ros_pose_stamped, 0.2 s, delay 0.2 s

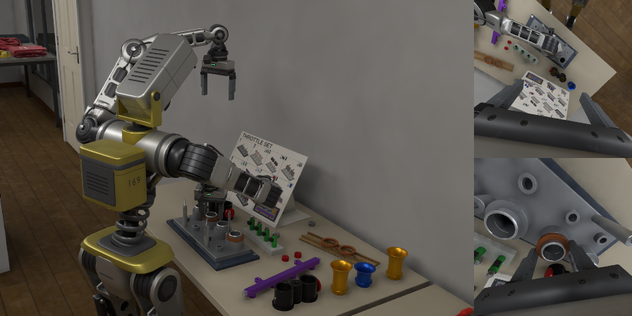R 392 9 76, 16 7 -98, -42 91 0, 62. L 442 25 522, 0 0 -100, 0 100 0, 110. Base. Camera -1027 -1138 931, 76 56 -33, 60 -80 2
right_pose: {position: {x: 0.3921, y: 0.0091, z: 0.0761}, orientation: {x: -0.215, y: 0.973, z: 0.018, w: 0.085}}
right_gripper: {position: 0.0616}
left_pose: {position: {x: 0.4418, y: 0.0254, z: 0.5219}, orientation: {x: 0.000, y: 1.000, z: 0.000, w: 0.000}}
left_gripper: {position: 0.1100}
base: {forward: 0.0000, left: 0.0000, turn_left: 0.000}

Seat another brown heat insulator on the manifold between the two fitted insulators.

right_pose: {position: {x: 0.3922, y: 0.0091, z: 0.0860}, orientation: {x: -0.215, y: 0.973, z: 0.018, w: 0.085}}
right_gripper: {position: 0.0741}
